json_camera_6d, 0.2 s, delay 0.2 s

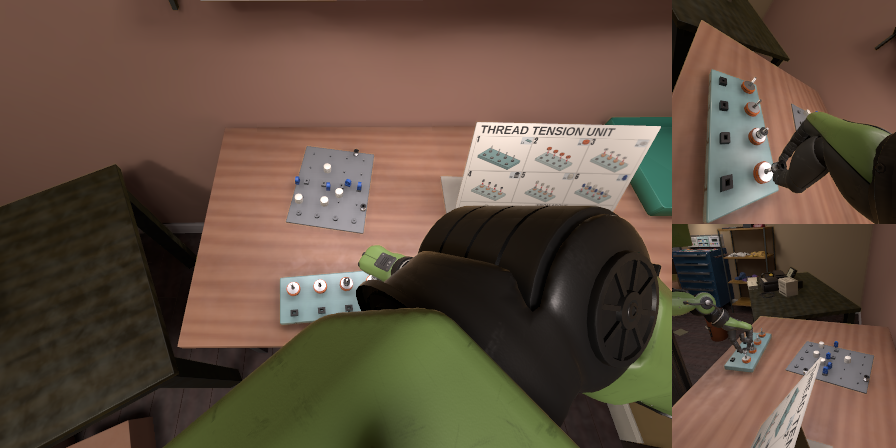R 92 120 728, 10 34 93, -79 -54 28, 4, tips 15 33 124, 16 59 126, 7 44 63, -10 42 56. Base. Head -40 62. Camera 785, 0 -47 -88
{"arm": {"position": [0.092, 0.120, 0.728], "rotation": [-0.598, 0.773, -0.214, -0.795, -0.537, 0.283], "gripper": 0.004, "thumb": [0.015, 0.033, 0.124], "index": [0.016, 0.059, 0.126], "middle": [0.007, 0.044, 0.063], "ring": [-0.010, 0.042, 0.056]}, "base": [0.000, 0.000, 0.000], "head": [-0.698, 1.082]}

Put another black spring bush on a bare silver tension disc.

{"arm": {"position": [0.093, 0.122, 0.733], "rotation": [-0.606, 0.766, -0.212, -0.788, -0.544, 0.288], "gripper": 0.000, "thumb": [0.016, 0.043, 0.121], "index": [0.018, 0.047, 0.121], "middle": [0.007, 0.045, 0.063], "ring": [-0.010, 0.043, 0.055]}, "base": [0.000, 0.000, 0.000], "head": [-0.697, 1.082]}
